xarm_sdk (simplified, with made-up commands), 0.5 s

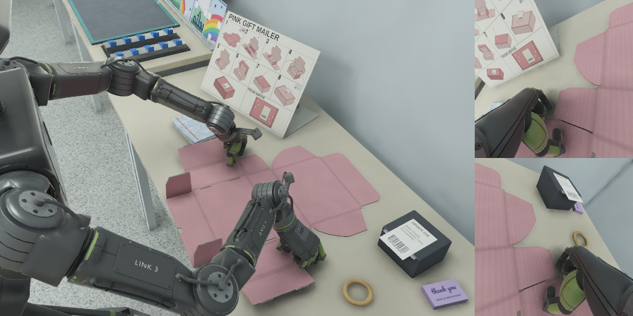R 569 -194 799, -9 10 -99, 67 -73 -13, 25, tips 16 19 106, 16 75 107, 6 44 74, -10 40 66, -21 39 60. L 586 200 799, -11 -9 -99, -74 -66 14, 25, tips 16 -19 106, 16 -74 107, 6 -44 74, -10 -40 66, -21 -39 59. Base. Camera 149 -746 1733, 32 68 -66, 90 -43 -1
right.set_servo_cartesian([569.2, -194.0, 799.1, -172.3, -0.3, 42.3])
right.set_gripper_position(221)
right.move_thumb(16.4, 19.4, 106.1)
right.move_index(16.3, 74.9, 107.1)
right.move_middle(6.1, 44.0, 74.2)
right.move_ring(-9.9, 39.9, 65.9)
right.move_little(-21.3, 39.4, 59.6)
left.set_servo_cartesian([585.8, 200.1, 799.2, 172.0, 0.1, -48.2])
left.set_gripper_position(220)
left.move_thumb(16.3, -19.0, 106.1)
left.move_index(16.4, -73.9, 107.2)
left.move_middle(6.2, -43.9, 74.1)
left.move_ring(-9.7, -40.0, 66.0)
left.move_little(-21.0, -39.4, 59.3)
base.move(0.0, 0.0, 0.0)

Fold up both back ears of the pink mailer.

right.set_servo_cartesian([569.8, -186.9, 796.6, -172.2, -0.2, 42.4])
right.set_gripper_position(218)
right.move_thumb(16.3, 20.1, 106.2)
right.move_index(16.3, 74.5, 107.7)
right.move_middle(6.0, 44.0, 74.2)
right.move_ring(-9.9, 40.4, 66.0)
right.move_little(-20.8, 39.4, 59.7)
left.set_servo_cartesian([584.8, 192.6, 796.4, 171.6, 0.2, -48.2])
left.set_gripper_position(223)
left.move_thumb(16.8, -19.1, 106.2)
left.move_index(16.1, -74.1, 108.2)
left.move_middle(6.1, -44.0, 74.1)
left.move_ring(-10.5, -40.1, 66.4)
left.move_little(-20.7, -39.4, 59.4)
